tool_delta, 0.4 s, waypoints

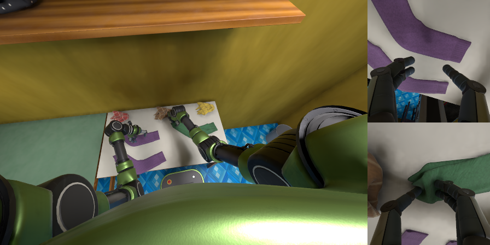R -74 926 467, 8 100 -6, 81 -9 -57, 25, tips 0 -23 146, 12 19 147, -12 20 147. L -314 834 302, 1 100 0, 89 0 45, 56, tips 0 37 145, 12 -36 146, -12 -36 146. Base. Head -11 63. Camera 945, 0 89 45, 100 0 0

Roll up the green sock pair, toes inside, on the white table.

R500508504499500500483t500508499i500492499m500491500 L500500500500500500501t500501500i500499500m500500500 B500500500 E500500
